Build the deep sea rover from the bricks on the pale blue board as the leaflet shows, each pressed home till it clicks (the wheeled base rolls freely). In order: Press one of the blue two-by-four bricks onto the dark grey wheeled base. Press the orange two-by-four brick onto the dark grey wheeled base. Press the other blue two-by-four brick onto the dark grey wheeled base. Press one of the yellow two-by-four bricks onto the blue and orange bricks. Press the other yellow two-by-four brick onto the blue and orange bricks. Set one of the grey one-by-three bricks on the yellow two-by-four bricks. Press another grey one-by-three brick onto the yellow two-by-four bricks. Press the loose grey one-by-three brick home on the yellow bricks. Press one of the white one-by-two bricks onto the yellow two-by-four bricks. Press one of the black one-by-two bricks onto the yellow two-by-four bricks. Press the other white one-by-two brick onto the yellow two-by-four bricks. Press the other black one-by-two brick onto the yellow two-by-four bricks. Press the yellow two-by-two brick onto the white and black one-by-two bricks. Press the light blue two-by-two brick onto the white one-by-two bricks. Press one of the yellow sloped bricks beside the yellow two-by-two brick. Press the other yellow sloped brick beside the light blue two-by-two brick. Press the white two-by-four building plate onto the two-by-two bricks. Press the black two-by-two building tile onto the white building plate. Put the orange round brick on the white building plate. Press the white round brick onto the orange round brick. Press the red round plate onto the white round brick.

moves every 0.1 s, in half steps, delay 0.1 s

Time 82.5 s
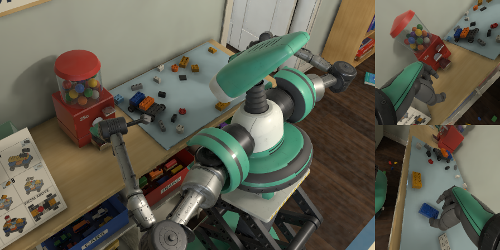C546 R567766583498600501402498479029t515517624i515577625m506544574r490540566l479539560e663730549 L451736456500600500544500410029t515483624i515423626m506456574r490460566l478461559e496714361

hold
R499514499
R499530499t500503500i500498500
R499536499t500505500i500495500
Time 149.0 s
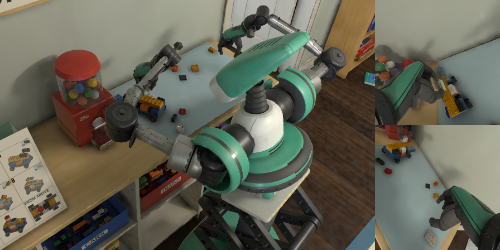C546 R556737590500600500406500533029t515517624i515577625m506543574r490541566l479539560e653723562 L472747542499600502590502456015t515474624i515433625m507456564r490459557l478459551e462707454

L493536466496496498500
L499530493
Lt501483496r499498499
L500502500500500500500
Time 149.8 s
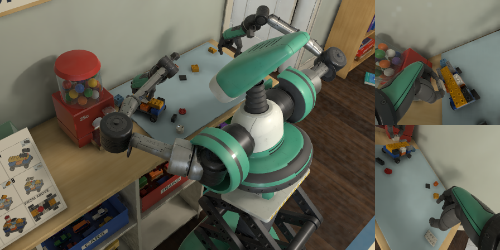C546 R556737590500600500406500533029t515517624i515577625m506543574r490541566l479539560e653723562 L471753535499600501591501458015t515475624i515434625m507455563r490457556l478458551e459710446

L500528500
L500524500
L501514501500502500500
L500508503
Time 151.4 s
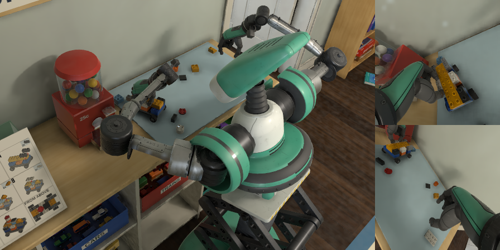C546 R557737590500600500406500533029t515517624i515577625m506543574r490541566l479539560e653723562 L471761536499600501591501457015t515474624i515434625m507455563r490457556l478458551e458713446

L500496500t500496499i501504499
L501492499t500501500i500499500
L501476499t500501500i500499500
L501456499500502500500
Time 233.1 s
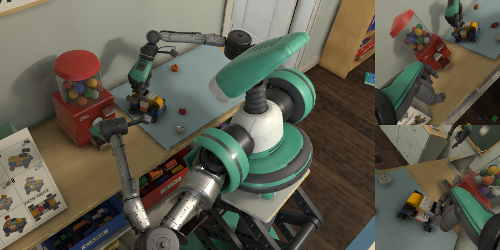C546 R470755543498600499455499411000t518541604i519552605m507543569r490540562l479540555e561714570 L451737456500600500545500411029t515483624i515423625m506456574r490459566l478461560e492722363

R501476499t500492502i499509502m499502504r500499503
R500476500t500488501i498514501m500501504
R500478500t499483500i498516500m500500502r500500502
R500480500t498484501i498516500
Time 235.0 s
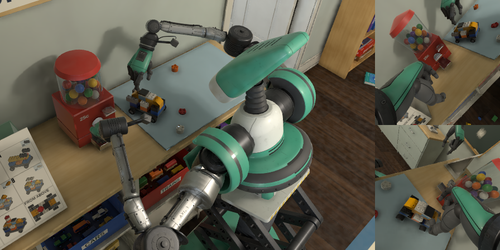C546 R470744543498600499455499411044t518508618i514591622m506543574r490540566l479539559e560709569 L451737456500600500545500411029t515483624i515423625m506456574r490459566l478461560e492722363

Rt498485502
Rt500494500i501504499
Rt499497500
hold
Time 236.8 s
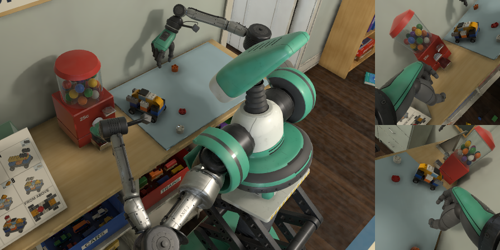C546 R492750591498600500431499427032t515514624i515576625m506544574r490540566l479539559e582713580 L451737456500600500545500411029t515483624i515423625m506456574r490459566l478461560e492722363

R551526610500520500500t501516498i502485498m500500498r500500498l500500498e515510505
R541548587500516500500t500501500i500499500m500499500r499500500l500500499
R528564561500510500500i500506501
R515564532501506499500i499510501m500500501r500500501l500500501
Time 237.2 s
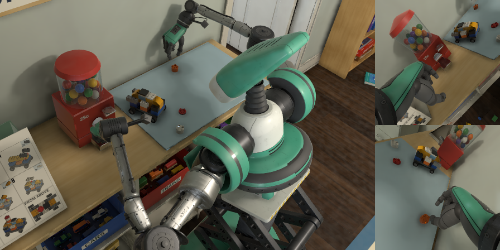C546 R500757609498600500424498436021t515521624i516570625m506543573r490540565l479539559e585715581 L451737456500600500545500411029t515483624i515423625m506456574r490459566l478461560e492722363

R505548512t500497500
R501526501
hold
hold
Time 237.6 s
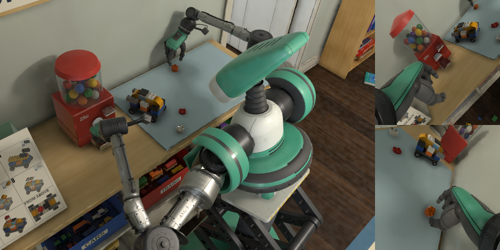C546 R501766612499600500423499437029t515516624i515577625m506544574r490540566l478539559e585719581 L451737456500600500545500411029t515483624i515423625m506456574r490459566l478461560e492722363

hold
R499514499
R496530498t500504500i500498500
R497538497t500506500i500496500
R499532499i500496500
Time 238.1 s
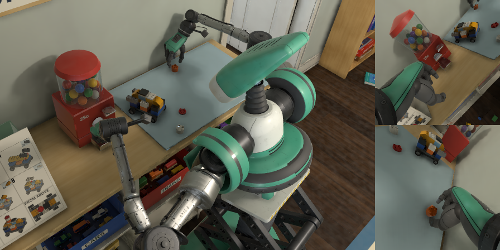C546 R501770612499600500423499437027t515518624i515576625m506544574r490540566l478539559e584721581 L451737456500600500545500411029t515483624i515423625m506456574r490459566l478461560e492722363

R500520500t500504500i500496500
Rt500504500i500496500
Ri500496500
Rt500504500i500496500
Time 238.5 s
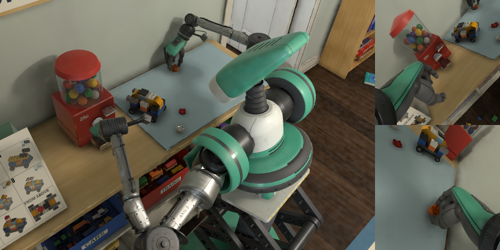C546 R501773612499600500423499437019t515523624i515571625m506544574r490540566l478539559e584723581 L451737456500600500545500411029t515483624i515423625m506456574r490459566l478461560e492722363

Rt500504500i500496500
R501496501t500501500i500498500
R501480501t500506499i500494499m500500499r500500499
R501460499t501513496i501487496m500500497r500500497l501500497e501478501
R498434489500504500500t501519494i502481494e513466502
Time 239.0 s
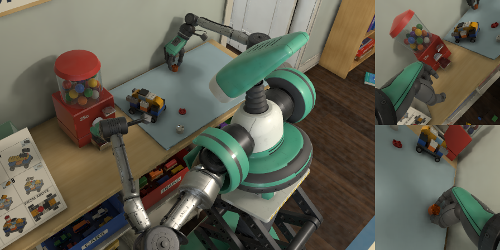C546 R501772612499600500422499437016t515525624i515569626m506544574r490540566l478539559e584722581 L451737456500600500545500411029t515483624i515423625m506456574r490459566l478461560e492722363

R493418474500512500500m500500497r500500497e525462504
R483420445500526500500t502519495i503482495m500500497r500500497l501500498e546466506
R473434417500538500500m500500497r500500497l501500498e558468507
R467456392500548500500m500500497r500500497l500500498e558472504
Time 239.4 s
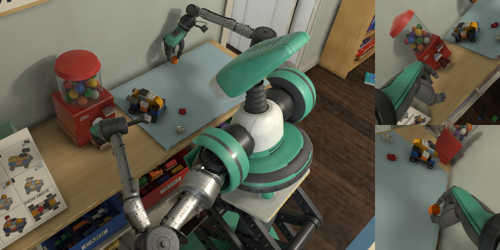C546 R499757606499600501417499444014t515527624i515568625m506544570r490540562l479539556e589715581 L451737456500600500545500411029t515483624i515423625m506456574r490459566l478461560e492722363

R465472384500552500500m500500497r500500497l500500498e544474501
R462478381499554501500e524466497
R460482379499556501500t501518495i502481494m500500497r500501498l500501498e502456493
R460480379499556501500
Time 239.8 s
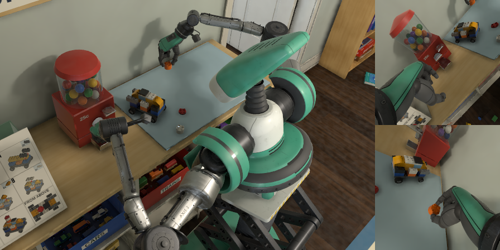C546 R492750584499600501403499475014t515527624i516568625m506544566r491540559l479539554e598709582 L451737456500600500545500411029t515483624i515423625m506456574r490459566l478461560e492722363

R460478379499556501500
R460480382499556501500m500501498r499501498l500501499
R460478385500556500500e428442471
R464480395499550501500e421446464
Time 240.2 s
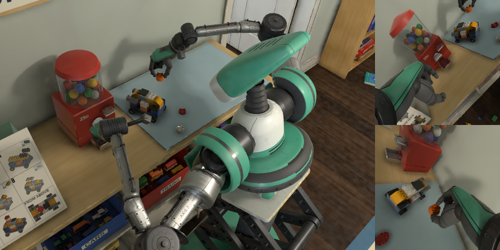C546 R483746556498600500402498518014t515527624i515568625m506544563r490541557l479541552e587696577 L451737456500600500545500411029t515483624i515423625m506456574r490459566l478461560e492721363

R470484411499544501500r500502499l500501499e427454461
R480502440499530501500
R490514468500516500500
R499518490
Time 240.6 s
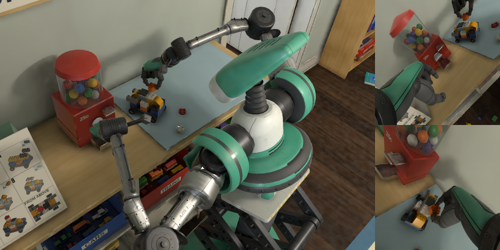C546 R478744540498600499409498541014t515527624i515568625m506545563r490543556l478542551e577690572 L451737456500600500545500411029t515483624i515423625m506456574r490459566l478461560e492722363

hold
hold
hold
R497504494500498500500
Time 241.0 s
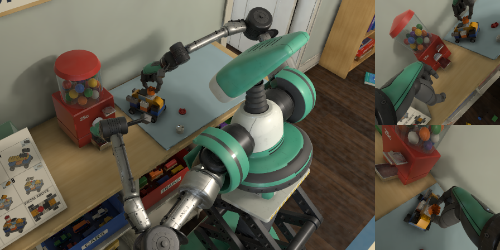C546 R478746539499600499410499543014t515527624i515568625m506545563r490543556l478542551e576690571 L451737456500600500545500411029t515483624i515423625m506456574r490459566l478461560e492722363

R496508493
R496508496500498500500
R499506501
R500504503
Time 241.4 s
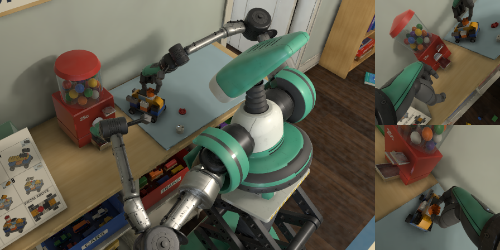C546 R478747538499600499409499542014t515527624i515568625m506545563r490543556l478542551e575691571 L451737456500600500545500411029t515483624i515423625m506456574r490459566l478461560e492722363

R500504503
R501506501
R501508501
R501510499
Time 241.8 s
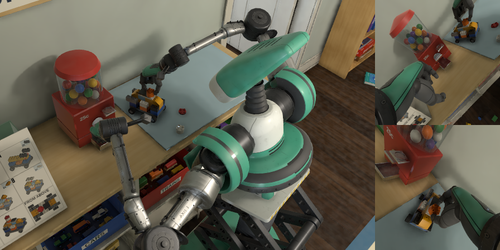C546 R478748539498600499409499542014t515527624i515568625m506545563r490543556l478542551e575691571 L451737456500600500545500411029t515483624i515423625m506456574r490459566l478461560e492722363

R501514499
R501518499
R501522499
hold
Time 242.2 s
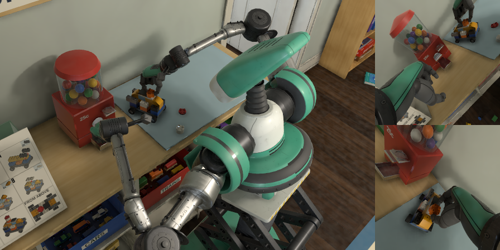C546 R478749538498600499409498542014t515527624i515568625m506545563r490543556l478542551e575692572 L451737456500600500545500411029t515483624i515423625m506456574r490459566l478461560e492722363

hold
hold
hold
R501508499
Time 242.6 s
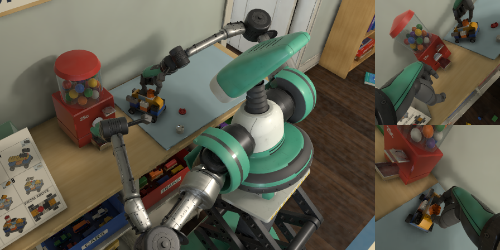C546 R478750538498600499409498542014t514527624i515568625m506545563r490543556l478542551e575692572 L452737456500600500545500411029t515483624i515423625m506456574r490459566l478461560e492722363

R500500500t501514497i503486497
R499496499t500505499i501495499
R499492499t500499500i500501500
R501474499e506488497
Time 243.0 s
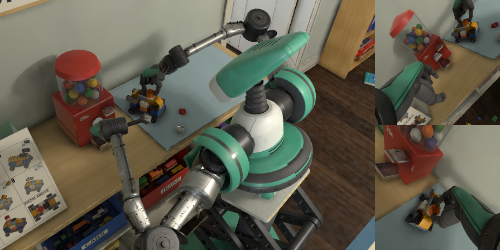C546 R478749538498600499409499542016t515526624i515568625m506545563r490543556l478542551e575692572 L451737456500600500545500411029t515483624i515423625m506456574r490459566l478461560e492722363

R504456496500498500500t500501500i500499500e510476493
R524444481500486500500t500501500i500499500
R546450461500472500500t500493500i500506500m500499505r500498504l500498504
R574466441500456500500t500490500i500508500m500499506r500499504l500499503
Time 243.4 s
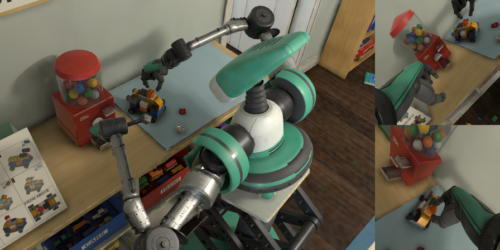C546 R481741536498600499407499536016t515526624i515568625m506545563r490543556l478542551e577689571 L451737456500600500545500411029t515483624i515423625m506456574r490459566l478461560e492722363

R591490428500446500500i500507500m500500507r500498507l501498506
R594518425499444499500i500504500m500500506r500500504e561520523
R585540430499448499500m500500505r500500504l500500503e550524519
R566566445499458499500r500500502l500500502e532532517
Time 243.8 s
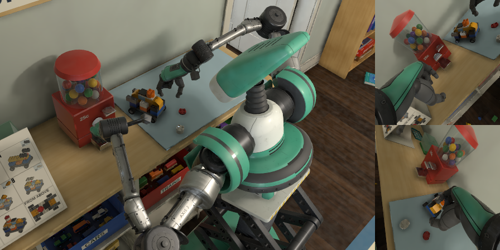C546 R498740522498600499400498502029t514517624i515577625m506544571r490541563l479539557e589691576 L451737456500600500545500411029t515483624i515423625m506456574r490459566l478461560e492722363

R547584460499470499500m500500502r500500502l500500502e513536515
R528594477499482499500
R516590485499490499500r500499501
R509572492r500499501
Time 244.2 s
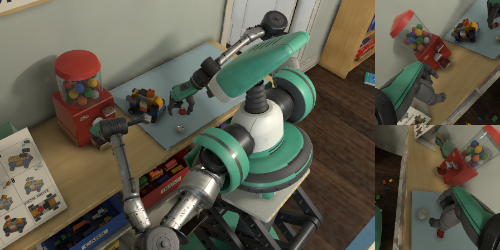C546 R507757515499600499401498483029t515516624i515577625m506544574r490541565l478540559e593697579 L451737456500600500545500411029t515483624i515423625m506456574r490459566l478461560e492722363

R504550496
R500526500
R500510500
hold
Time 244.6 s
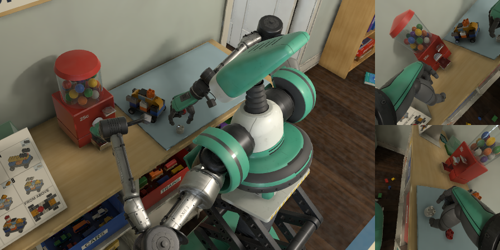C546 R507766515499600499402499482030t515516624i515577625m506544574r490540566l478540559e591703580 L451737456500600500545500411029t515483624i515423625m506456574r490459566l478461560e492722363

hold
R500514500
R500530497500500503500t500503500i500498500
R500536497t500505500i500496500
R501532499i500496500e492510500
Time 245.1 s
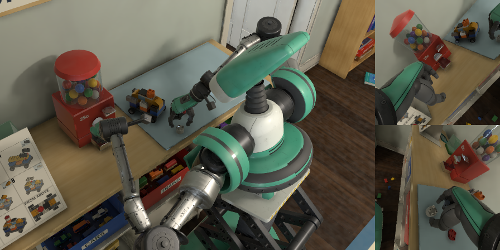C546 R507771514498600499402498482027t515518624i515576625m506544574r490540566l478540559e590706580 L451737456500600500545500411029t515483624i515423625m506456574r490459566l478461560e492722363

R500520500t500504500i500496500e494502500
Rt500504500i500496500e497500500
Ri500496500
Rt500504500i500496500
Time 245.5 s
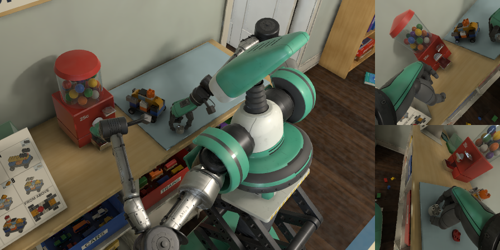C546 R507773514498600499402498482020t515523624i515571625m506544574r490540566l478540559e589706580 L451737456500600500545500411029t515483624i515423625m506456574r490459566l478461560e492722363

Rt500504500i500496500
R500496500t500504500i500496500
R500480500t500502500i500497500
R499456501t501509498i501490498m500500498r500500498l501500499
R493426507t502517495i503483495m500500497r500500497l501500497
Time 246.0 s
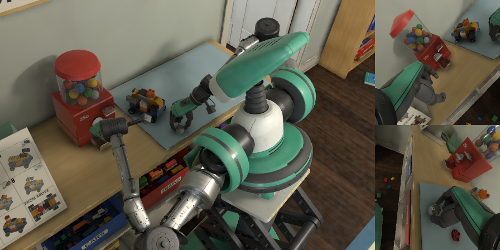C546 R507772514498600499402498482017t515525625i515569626m506544574r490540566l478540559e589705580 L451737456500600500545500411029t515483624i515423625m506456574r490459566l478461560e492722363

R482406516500502497500t502519494i503482494m500500497
R459402538500506497500t502520494i503480494m500500497r500500497e506456489
R436410555500508500500i502481494m500500497r500500497l500500498
R416426571500510500500m500500497l500500498
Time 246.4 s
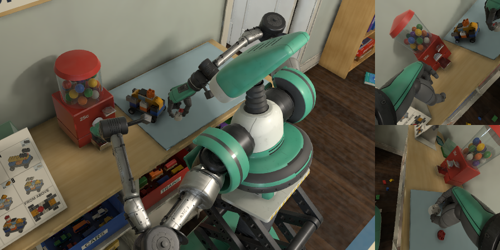C546 R501753519498600499401498485014t515526624i516567625m507544570r490540562l479540556e591696578 L451737456500600500545500411029t515483624i515423625m506456574r490459566l478461560e492722363

R408444578500512500500m500500497r500500497l500501498
R411456575500512500500e457492488
R422466566501510501500m500500497r500501497l500501498e460494488
R447488546501508501500e471498492
